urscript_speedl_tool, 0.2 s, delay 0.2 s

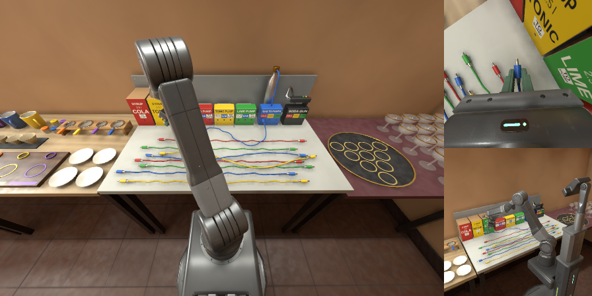R -312 515 701, -39 90 19, 44 0 90, 14. Base. Head 0 46. Camera 600, 0 72 70, 100 0 0

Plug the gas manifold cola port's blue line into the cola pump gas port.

speedl(in_tool([-0.104, 0.084, -0.052, -0.32, 0.01, 0.70]), a=5)
rq_move(254)
set_base([0.000, 0.000, 0.00])
set_head([0.00, 0.00])
